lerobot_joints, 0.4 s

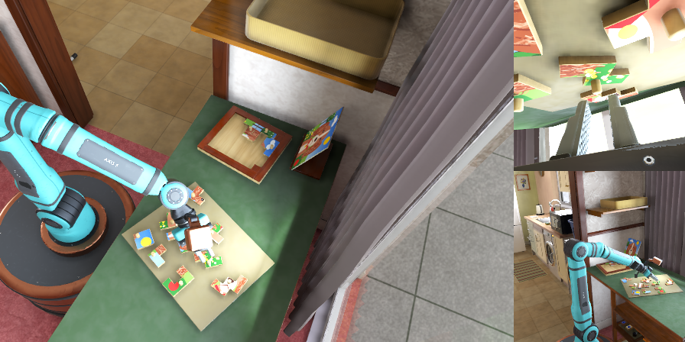R joints 7 -6 126 -61 32 83, 663 -177 56, 54 -54 -65, 71 71 0, 22. Camera 783 -594 1239, 0 54 -84, 99 13 8
{"j1.pos": 6.8, "j2.pos": -5.8, "j3.pos": 125.6, "j4.pos": -60.6, "j5.pos": 32.5, "j6.pos": 83.2, "grip.pos": 20}

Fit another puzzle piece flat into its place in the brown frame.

{"j1.pos": 7.1, "j2.pos": -5.1, "j3.pos": 125.8, "j4.pos": -61.8, "j5.pos": 31.8, "j6.pos": 84.5, "grip.pos": 20}
